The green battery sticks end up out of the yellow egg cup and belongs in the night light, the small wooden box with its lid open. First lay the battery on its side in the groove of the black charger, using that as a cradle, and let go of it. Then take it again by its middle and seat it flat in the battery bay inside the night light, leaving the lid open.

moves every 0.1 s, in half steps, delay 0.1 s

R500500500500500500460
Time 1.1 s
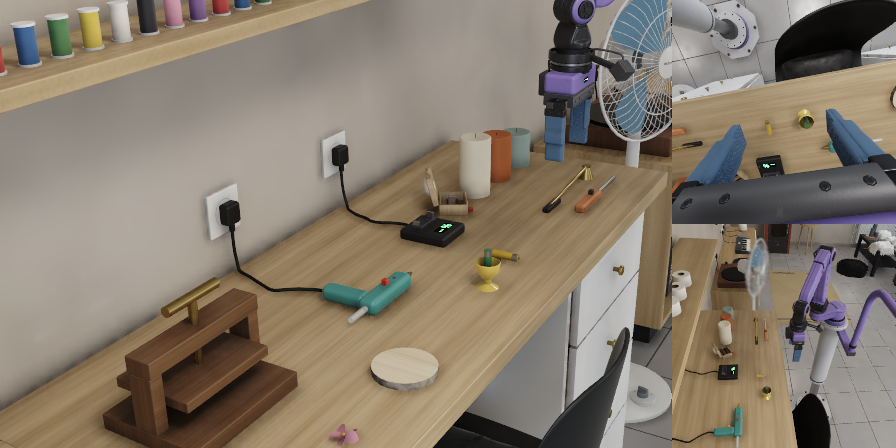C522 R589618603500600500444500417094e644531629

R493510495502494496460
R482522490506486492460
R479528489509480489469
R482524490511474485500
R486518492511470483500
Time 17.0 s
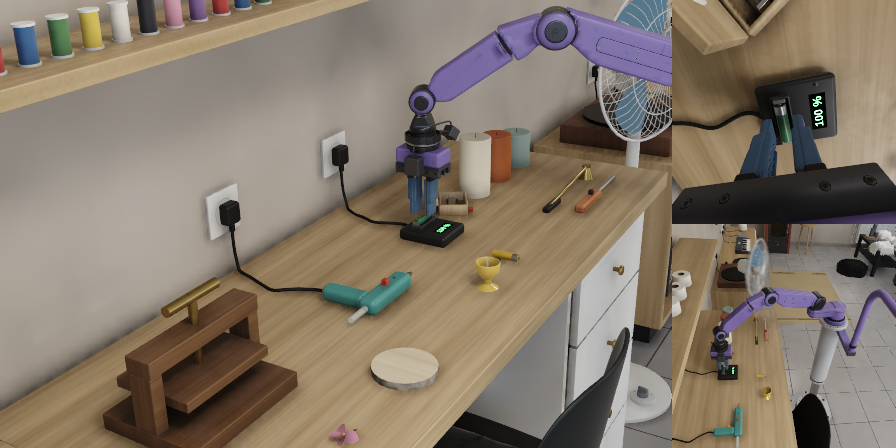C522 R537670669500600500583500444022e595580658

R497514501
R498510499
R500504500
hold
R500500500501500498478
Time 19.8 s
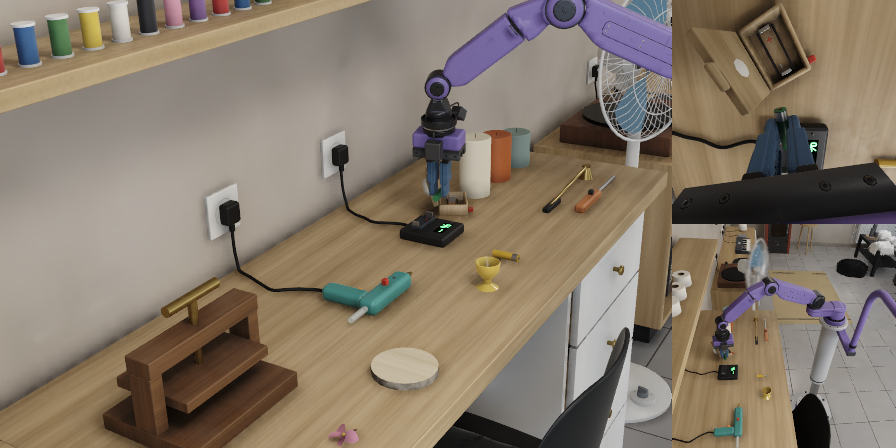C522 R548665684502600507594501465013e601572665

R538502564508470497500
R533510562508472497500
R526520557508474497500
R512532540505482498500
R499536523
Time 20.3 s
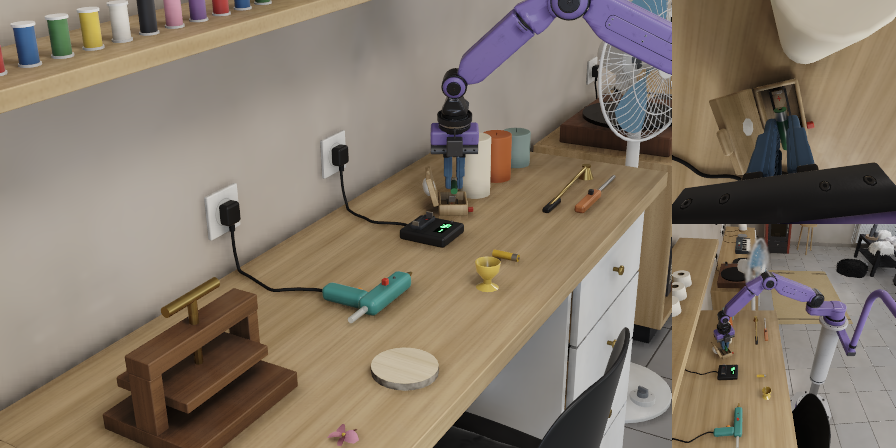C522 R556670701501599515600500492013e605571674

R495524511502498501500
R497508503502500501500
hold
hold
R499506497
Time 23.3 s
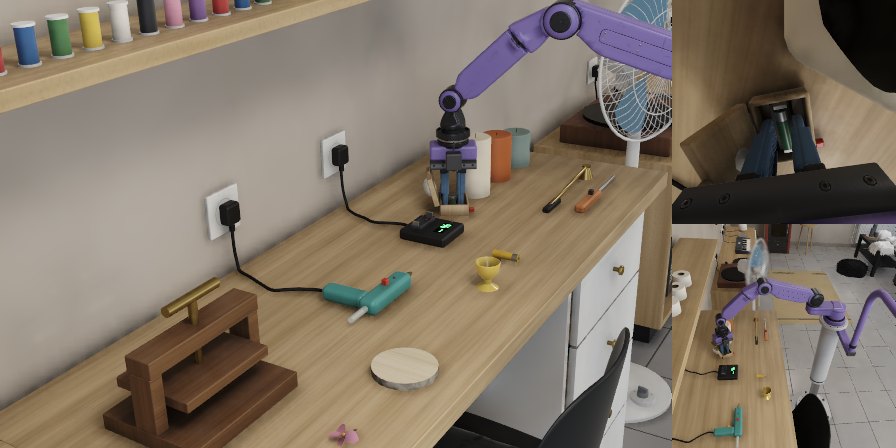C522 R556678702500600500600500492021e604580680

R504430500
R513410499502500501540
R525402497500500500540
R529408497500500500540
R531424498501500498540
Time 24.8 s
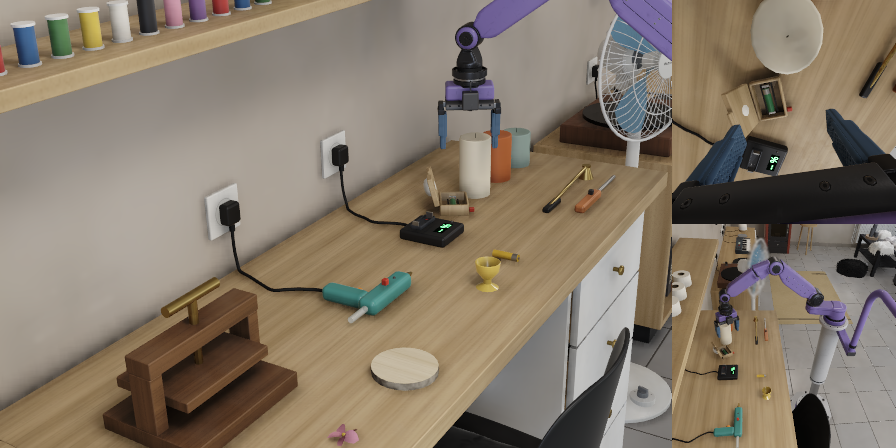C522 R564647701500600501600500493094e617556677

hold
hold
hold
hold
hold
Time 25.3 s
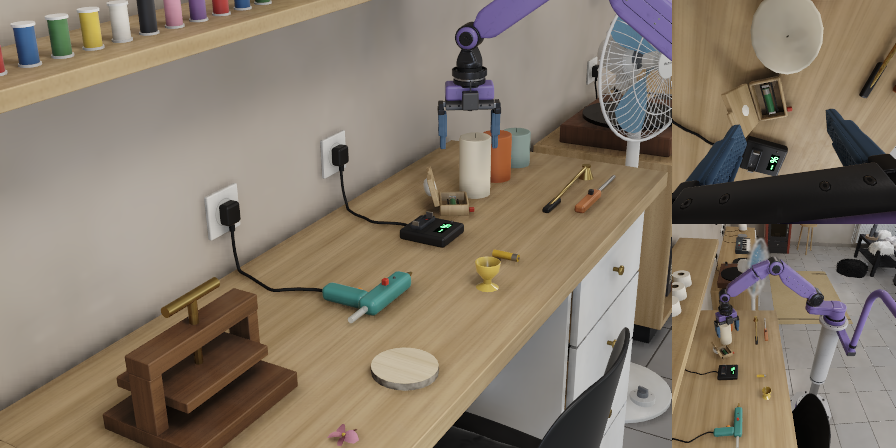C522 R563647701500600501600500493094e617556677

done
